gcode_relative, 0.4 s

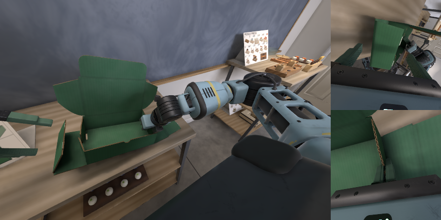R 510 -128 22, 50 26 -83, 0 -95 -30, 3. L 518 184 162, 1 -71 -71, 0 -71 71, 110. Base. Camera 186 -41 432, 64 -37 -68, -50 -87 0

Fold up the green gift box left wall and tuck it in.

T1 G91 G1 X0.0 Y0.0 Z0.0 A0.0 B0.0 C0.0 S0.5
T2 G91 G1 X0.7 Y-26.0 Z-29.7
